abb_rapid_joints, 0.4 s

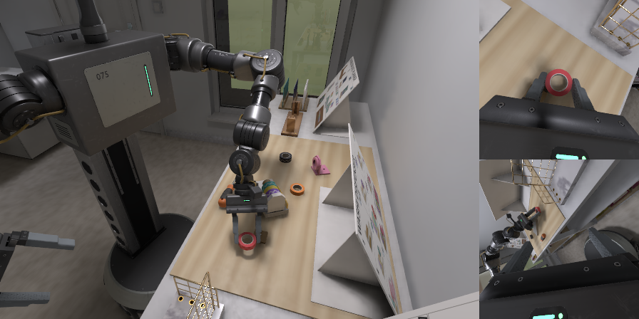R joints -34 70 48 126 -66 21 141, 378 -409 193, 42 65 -63, -17 -63 -76, 110. L joints 90 8 -119 90 -27 -16 -66, 586 -59 50, 34 -50 -79, -81 -59 3, 48. Torso joints 680. Base. Camera 825 -440 641, -45 67 -59, 84 55 -2
T_ROB_R: MoveAbsJ [-33.5,70.0,48.1,126.0,-66.0,21.1,141.3], vmax, fine, tool0;
T_ROB_R: g_MoveTo 110.0;
T_ROB_L: MoveAbsJ [89.9,8.1,-118.6,89.9,-26.8,-15.5,-66.3], vmax, fine, tool0;
T_ROB_L: g_MoveTo 48.1;
Set_torso [680.4];
Set_base [0.0,0.0,0.0];

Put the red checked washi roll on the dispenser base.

T_ROB_R: MoveAbsJ [-33.6,70.0,48.5,126.1,-66.1,21.3,141.5], vmax, fine, tool0;
T_ROB_L: MoveAbsJ [90.2,19.8,-109.3,109.4,-35.5,-27.6,-23.9], vmax, fine, tool0;
T_ROB_L: g_MoveTo 42.7;
Set_torso [678.6];
Set_base [0.1,0.0,0.0];
